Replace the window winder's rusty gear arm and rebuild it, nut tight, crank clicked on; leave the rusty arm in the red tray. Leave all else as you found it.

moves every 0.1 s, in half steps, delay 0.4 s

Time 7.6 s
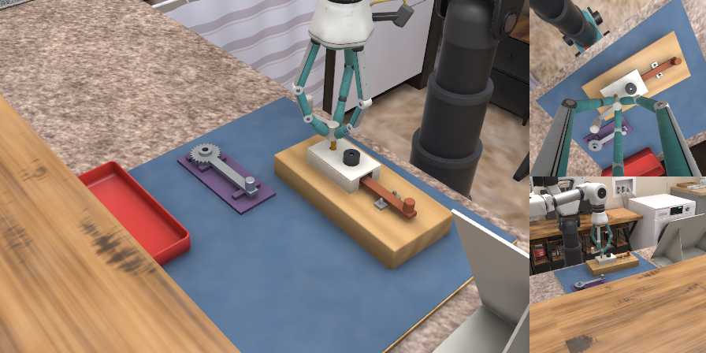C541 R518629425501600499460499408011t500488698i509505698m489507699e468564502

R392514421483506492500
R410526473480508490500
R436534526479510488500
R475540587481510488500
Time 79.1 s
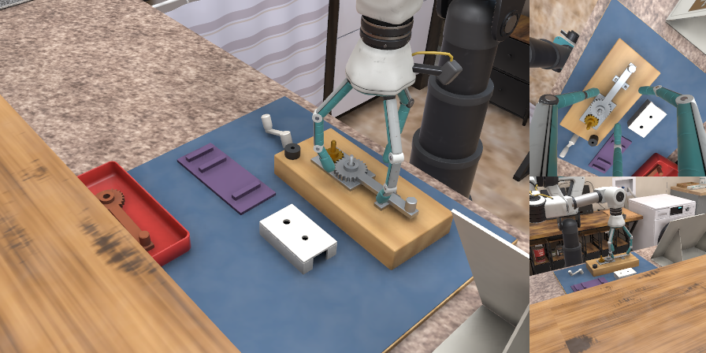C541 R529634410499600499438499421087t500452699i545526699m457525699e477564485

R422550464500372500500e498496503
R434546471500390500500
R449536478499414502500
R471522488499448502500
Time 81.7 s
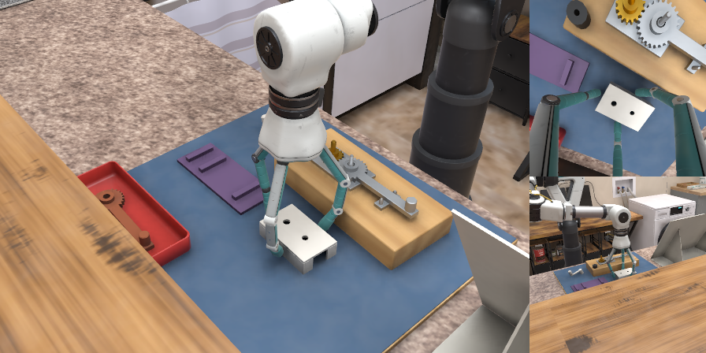C541 R505652399500600500560500420074t500458699i538522699m462522699e476565486

Rt500502500i496498500m504498500
Rt500507499i489494498m511494498
Rt500511497i481489496m518490496
Rt500512497i481489496m519490496
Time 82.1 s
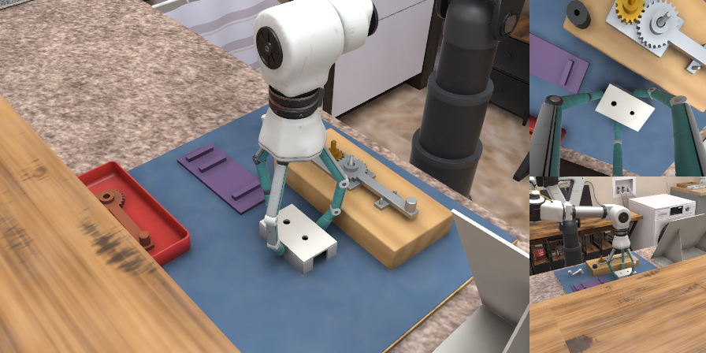C541 R505652399500600500560500420066t500463699i536520699m465520700e476565486

Ri481491496
Ri481494496m520493496
Rt500506499i480495496
Ri479496496m521494496
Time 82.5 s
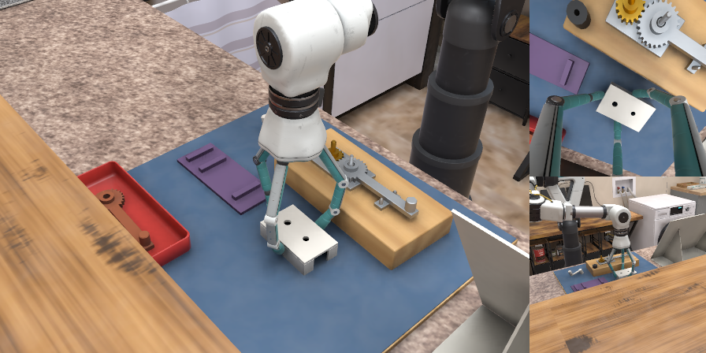C541 R505652399500600500560500420059t500468698i534517699m466517699e476565486

Rm521495496
Ri480497496m520496496
Rt500505499
R503494500i480497496m520496496
R503486500m520496496
R510466510t500504499i480497496
R521438532t500503500m521496496
R538414562i480497496m521497496e466456540
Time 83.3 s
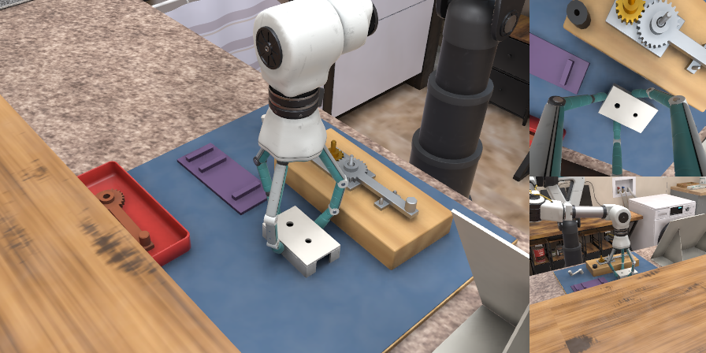C541 R505652399500600500560500420058t500470698i533518699m466518699e476565486

R553402592t500502500e458450556
R567406613i479497496e459454562
R574418626e464460563
R567446616i479498496e472476555
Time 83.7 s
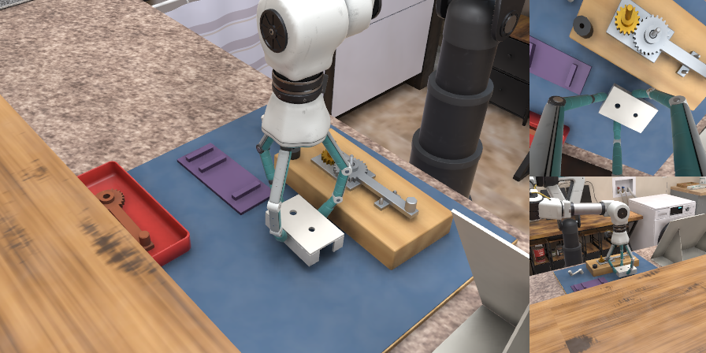C541 R507644403499600499560500420058t500470698i533518699m466518699e474562489

R552484589t500501500m521497496
R534508554
R519514525m522497496
hold
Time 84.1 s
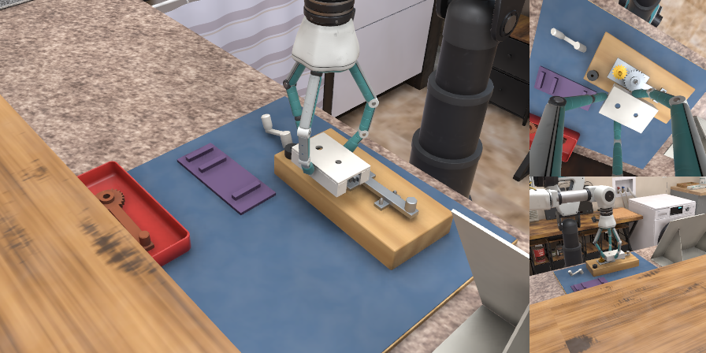C541 R518630423499600498560499420058t500470698i533519699m466519699e467554500

Rt500501500
R504498501501502498500
hold
hold
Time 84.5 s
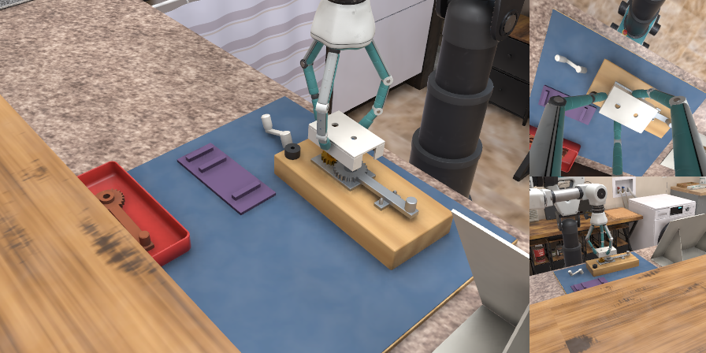C541 R522632430499600499560500420059t500470698i533519699m466519699e466556502

hold
R503500500
R500502500502498501500
R500506500
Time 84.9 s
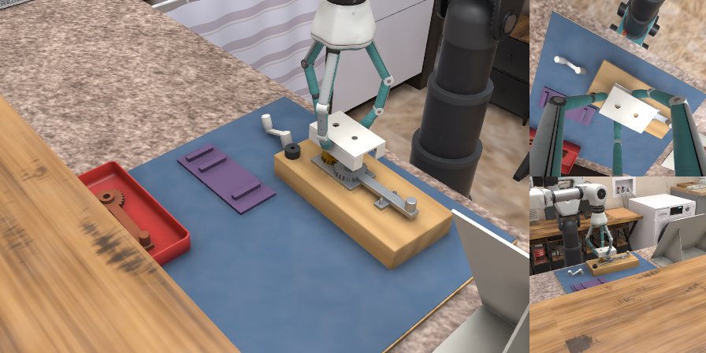C541 R522632430500600500560500420059t500470698i533519699m466519699e466556502

R502508501
R504510501500500500500
R504510501
R503512500
R501512498
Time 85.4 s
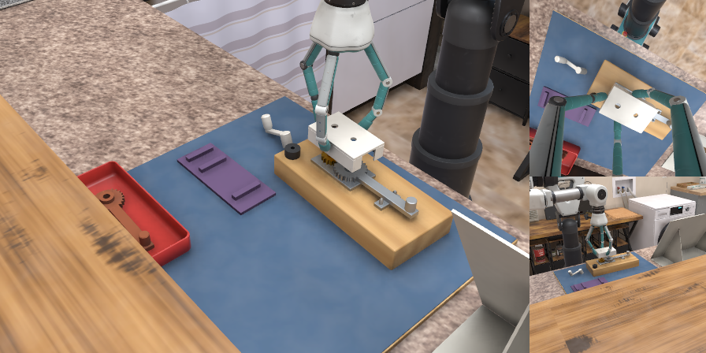C541 R521633430500600500560500420059t500470698i533519699m466519699e466556502

R503510500
R503510500
R503510500
R503512500
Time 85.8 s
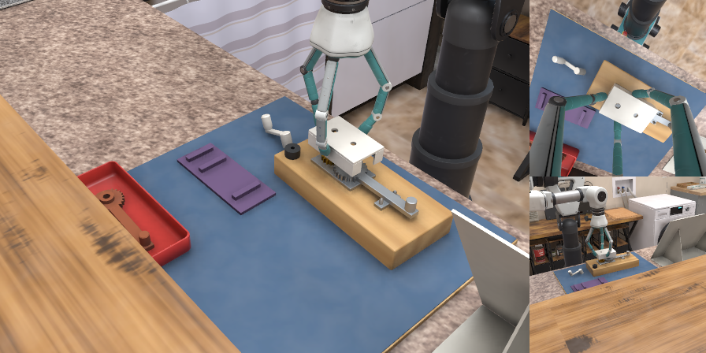C541 R522635430500600500560500420059t500470698i533519699m466519699e466558503

R503510500
R503510500
R503510500
R503512500
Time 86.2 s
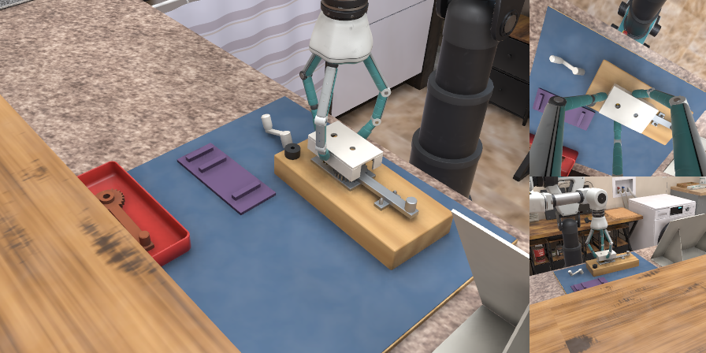C541 R521637430500600500560500420059t500470698i533519699m466519699e466559503

R503512500
R503512500
R503510500
R503510500
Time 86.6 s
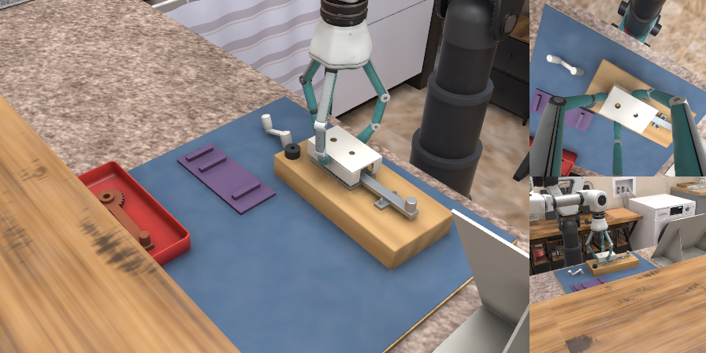C541 R521639430500600500560500420059t500470698i533519699m466519699e467560503

R503510500
R503510500
R504508501
hold
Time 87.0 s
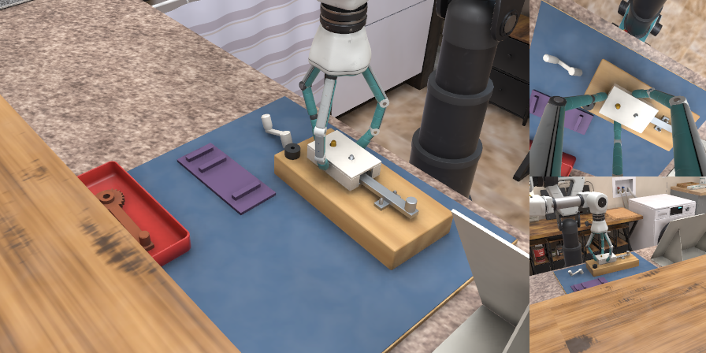C541 R521642430500600500560500420059t500470698i533519699m466519699e467561503

hold
hold
R503500500500498500500t500501500i489499498m511499498
R503500500500496500500t500500501i500500501m500500501
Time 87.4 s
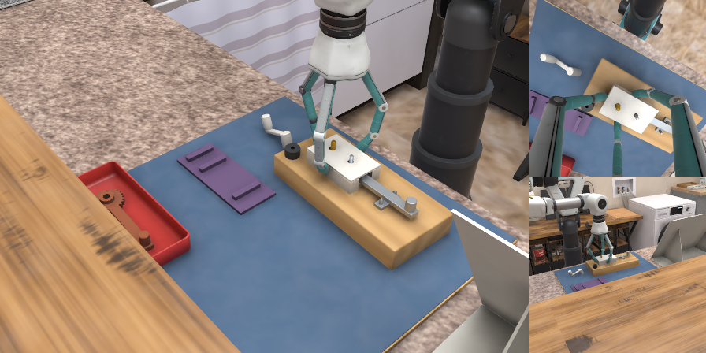C541 R521643430500600500560500420059t500470698i533519699m466519699e467562503

Rt500499500i501500500m499500500
R503498500t500498500i501501500m499501500
R503494500t500497500i501501500m499502500
R503490500t500497500i502502500m498502500
R504478501t500488500i506504500m494504500
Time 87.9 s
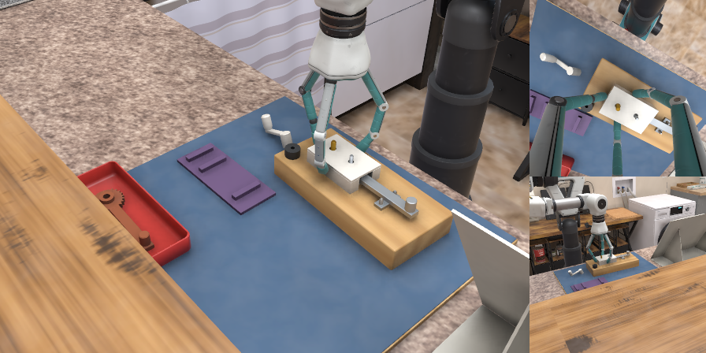C541 R521643430500600500561500421062t500469699i535519699m464519699e467562503

R503466500m495503500
R503456500t500492501i502502500m498502500
R503456500i499500500m502500500
R503468500
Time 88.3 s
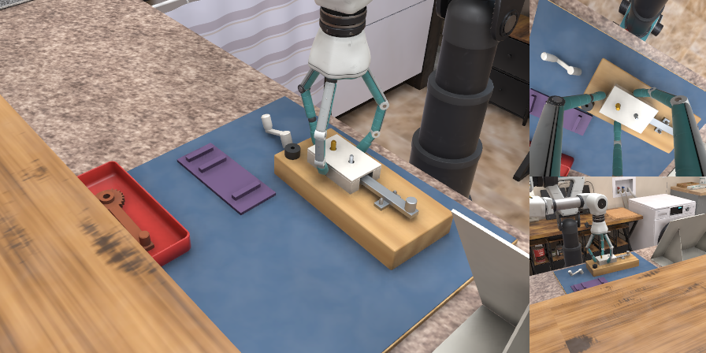C541 R521642430500600500561500421070t500463699i538521699m461522699e467562503

Rt500499500
hold
hold
hold
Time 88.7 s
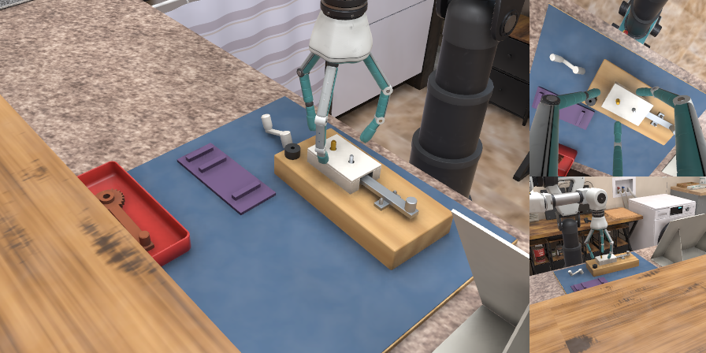C541 R522635430500600500561500421079t500455700i540523699m460523699e466558503

R489494504500486500500t500506500i495497500m505497500
R473492509500470500500t500511500i490494500m510494500
R445494518500446500500t500512500i490494500m510494500
R429502523500428500500t500512500i490494500m510494500
R430514521502430501500t500512500i490494500m510494500
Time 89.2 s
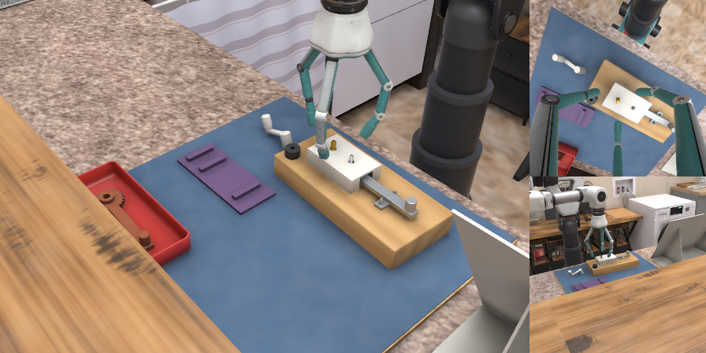C541 R521634430500600500562500421078t500455700i540523699m461523699e466558503

R446522517502446501500t500502499i497498499m503498499e487494543
R471518508499468502500t500508498i490495498m510494498
R489510504499486502500t500503500i497498500m503498500
Rt500503500i496498500m504498500
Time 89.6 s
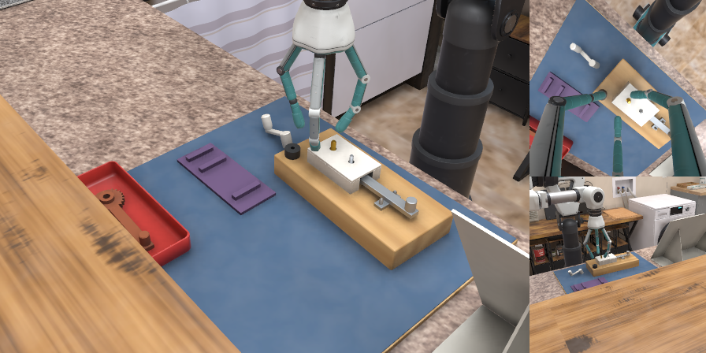C541 R512634433500600500583500444048t500471700i527515699m474515699e463556511

R503498500t500509498i489494497m511494497
Rt500499501i501500501m499501501
hold
Rm493504502
